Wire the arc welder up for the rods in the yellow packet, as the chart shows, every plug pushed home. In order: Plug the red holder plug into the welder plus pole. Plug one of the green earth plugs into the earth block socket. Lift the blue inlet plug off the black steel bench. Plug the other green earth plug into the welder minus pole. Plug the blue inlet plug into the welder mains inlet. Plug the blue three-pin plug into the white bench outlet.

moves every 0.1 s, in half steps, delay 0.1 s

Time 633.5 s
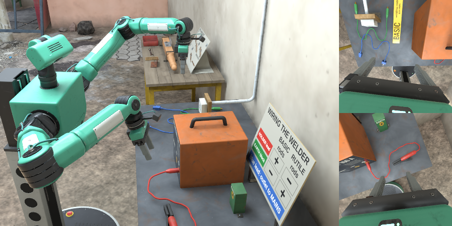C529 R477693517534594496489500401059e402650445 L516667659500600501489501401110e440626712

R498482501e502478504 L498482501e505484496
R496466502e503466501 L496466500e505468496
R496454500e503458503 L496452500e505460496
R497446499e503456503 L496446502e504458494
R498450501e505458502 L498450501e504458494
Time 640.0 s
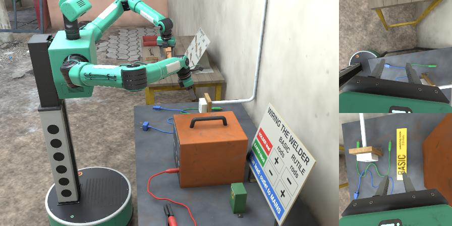C529 R531708662532594511518506402038e461642580 L496695773503598521599501484058e431615826

R531530512e522514526 L487544478506462499500
R531530510502498498500e522512528 L485544479506464499500
R531530514502496498500 L486544481506464501500e534526479
R531532514 L486544481504464501500e536542486
R532532516502498500500 L487544478504464501500e535536480
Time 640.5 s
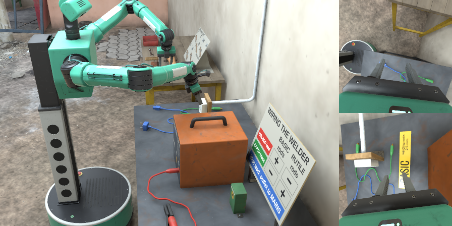C529 R540718666532594514521507402038e466646587 L493708767494597525598501519058e440620820

R531530514 L487544478506464501500
R529532512502498500500 L485544479506464501500
R531532512 L485544477504464501500
R531532514502498500500 L487544476504464501500
R531530514502496500500 L487544478505464503500
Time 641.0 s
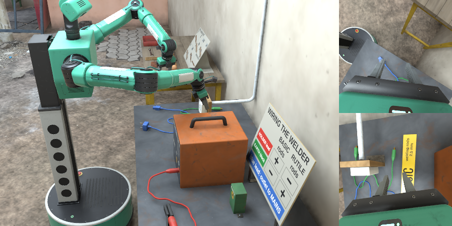C529 R549727669531594516522509403038e471653594 L490720760484595526586500552058e448626813

R531530514 L485544479505464503500
R531530514502498498500 L485544479505464503500
R531530514502498498500 L484544475505464503500e526554486
R530532514502498500500 L487542476505464503500e523558491
R531532514502498500500 L487544478503464504500e519544486
